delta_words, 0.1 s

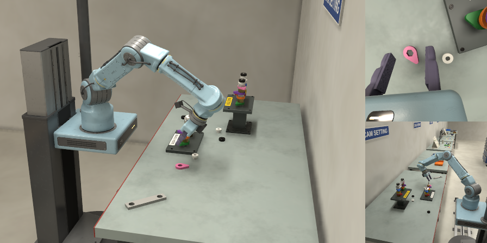R 20 678 1549, -49 85 19, 36 -1 93, 50. Base. Camera 783, 1 37 93, 100 -2 0

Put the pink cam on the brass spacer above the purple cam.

R left 7 down 23 near 21 ccw 14 tipleft 2 B500500500
